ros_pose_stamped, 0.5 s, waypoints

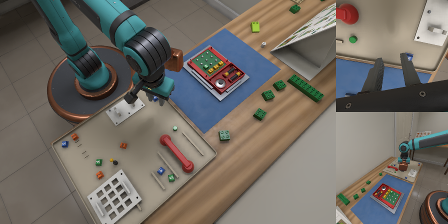R 623 -61 94, 0 1 -100, -99 -17 0, 30. Camera 846 -274 646, -27 33 -91, 81 59 -3
pose: {position: {x: 0.6226, y: -0.0605, z: 0.0935}, orientation: {x: -0.765, y: 0.644, z: 0.004, w: 0.002}}
gripper: {position: 0.0302}

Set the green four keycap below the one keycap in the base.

pose: {position: {x: 0.5918, y: -0.2226, z: 0.0933}, orientation: {x: -0.479, y: 0.878, z: 0.001, w: 0.001}}
